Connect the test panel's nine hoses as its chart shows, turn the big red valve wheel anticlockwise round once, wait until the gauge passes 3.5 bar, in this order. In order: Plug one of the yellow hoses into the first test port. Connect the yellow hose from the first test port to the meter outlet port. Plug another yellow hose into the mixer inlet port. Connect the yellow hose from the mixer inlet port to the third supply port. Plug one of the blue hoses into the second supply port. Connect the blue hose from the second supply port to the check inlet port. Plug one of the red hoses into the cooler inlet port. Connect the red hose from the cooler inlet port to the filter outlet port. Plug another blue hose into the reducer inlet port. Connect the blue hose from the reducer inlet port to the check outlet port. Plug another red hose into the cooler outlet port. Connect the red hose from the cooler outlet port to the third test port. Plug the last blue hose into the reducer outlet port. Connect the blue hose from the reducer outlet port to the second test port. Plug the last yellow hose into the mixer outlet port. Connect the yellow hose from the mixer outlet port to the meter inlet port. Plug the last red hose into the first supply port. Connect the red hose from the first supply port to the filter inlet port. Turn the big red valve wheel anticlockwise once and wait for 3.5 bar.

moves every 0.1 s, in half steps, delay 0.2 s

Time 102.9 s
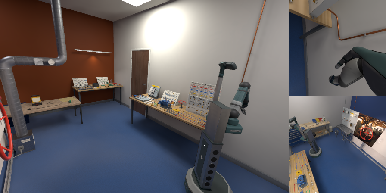C517 R861666633535590474530516594014t515526624i515567625m506543574e781560576

R530506374507540504500
R519506371509540503500
R513508368509540503500
R512508370509540503500
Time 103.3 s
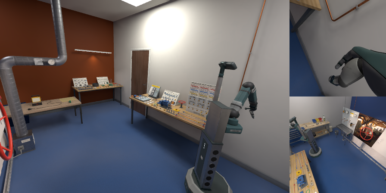C517 R869668608523593471556512582014t515526624i515567625m506543574e783558567

R511508374509540503500
R509508381509538503500
R507506395506532503500
R506504414504526501500
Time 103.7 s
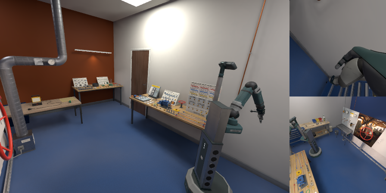C517 R871670581513595472578508562014t515526624i515567625m506543574e782556558

R506504436503518500500
R503504456503512500500
R501502476500506500500
R501500490500502500500
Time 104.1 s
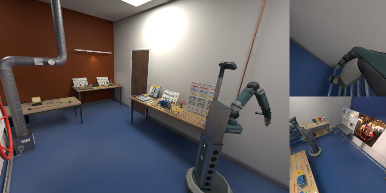C517 R872671563506597475589506545014t515526624i515567625m506543574e782556553

hold
hold
hold
R499492499e500492500
